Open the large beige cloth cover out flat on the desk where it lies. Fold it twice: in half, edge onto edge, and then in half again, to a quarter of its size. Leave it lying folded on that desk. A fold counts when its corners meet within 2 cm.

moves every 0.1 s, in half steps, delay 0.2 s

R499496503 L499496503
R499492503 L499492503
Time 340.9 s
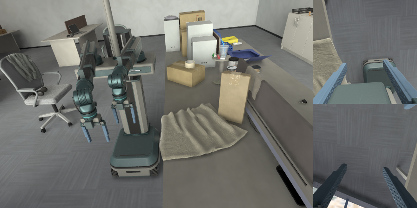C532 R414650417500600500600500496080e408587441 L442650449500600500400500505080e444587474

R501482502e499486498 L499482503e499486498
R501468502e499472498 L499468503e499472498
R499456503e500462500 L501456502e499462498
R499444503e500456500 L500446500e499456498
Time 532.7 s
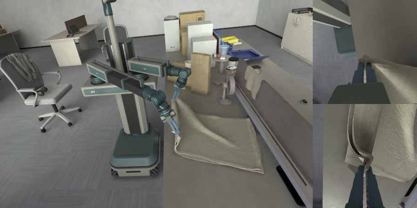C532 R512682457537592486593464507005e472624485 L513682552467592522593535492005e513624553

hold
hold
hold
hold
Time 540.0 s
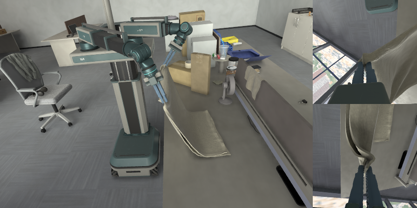C532 R497616439532594487594467499005e462557468 L500606533441577477581558489005e515557561

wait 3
R498494501497502497500
R498488501494502492500
R499482503491500484500
R499476503489500481500
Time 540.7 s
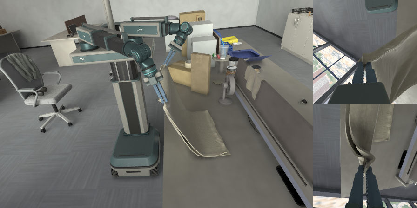C532 R497616439533593486594466499005e462557468 L500606533441577477581558489005e515557561

R499474503489500481500
R499474503492500482500
R499478503494502485500
R498482501493502490500
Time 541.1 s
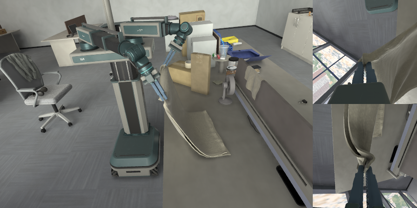C532 R497612439544587480589455501005e455557472 L500606533441577477581558489005e515557561

R498488501495500493500
hold
hold
hold
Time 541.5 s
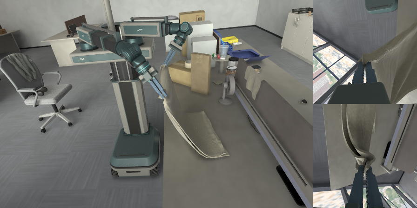C532 R497609439551583477585448503005e452557475 L500606533441577477581558489004e515557561

hold
hold
hold
hold
hold
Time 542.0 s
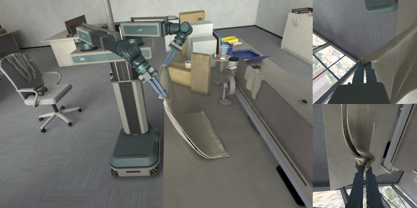C532 R497609439551583477585448503005e451557475 L500606533441577477581558489004e515557561

hold
R497500503 L496500502
R497510503e499512498 L496508502e502512499
R496520502e499524498 L499518503e502524499
R498528501e499532498 L499528503e503532501
R498536501e501538497 L499536503e500538500
R499546503e505542496 L496546502e497542499
